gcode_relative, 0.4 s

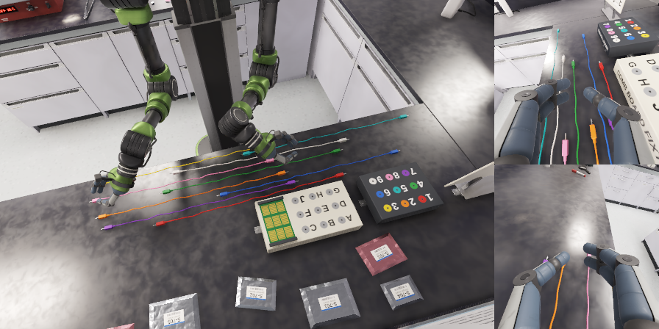R 493 -490 122, -1 -85 -52, -96 -14 24, 20, tips 0 -19 145, 12 18 147, -12 18 147. L 498 184 132, -2 86 -51, 97 -11 -22, 20, tips 0 19 145, 12 -18 147, -12 -18 147. Base. Camera 986 -51 920, -51 7 -86, 24 97 -6

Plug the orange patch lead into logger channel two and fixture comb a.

T1 G91 G1 X7.4 Y-12.9 Z-10.2 A0.0 B0.0 C0.0 S20.2
T2 G91 G1 X2.7 Y-22.6 Z-13.0 A0.0 B0.3 C-0.3 S20.5
